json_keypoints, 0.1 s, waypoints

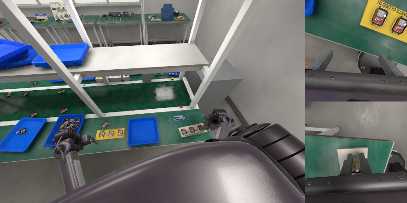R 269 -538 37, -1 2 -100, -100 9 1, 16. L 420 322 107, 0 0 -100, 0 -100 0, 110. Base. Camera 123 -26 825, 55 -21 -81, -35 -94 0
{"right": {"points": [270.6, -540.6, 156.9, 286.9, -540.0, 36.6, 251.1, -536.7, 37.2]}, "left": {"points": [420.7, 321.7, 226.5, 420.4, 256.8, 106.4, 420.5, 386.8, 106.6]}, "base": [0.0, 0.0, 0.000]}

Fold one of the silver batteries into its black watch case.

{"right": {"points": [272.7, -518.0, 157.0, 287.4, -535.7, 38.0, 252.7, -532.6, 38.4]}, "left": {"points": [420.8, 321.0, 226.6, 420.7, 256.1, 106.6, 420.7, 386.1, 106.7]}, "base": [0.6, 0.4, 0.000]}
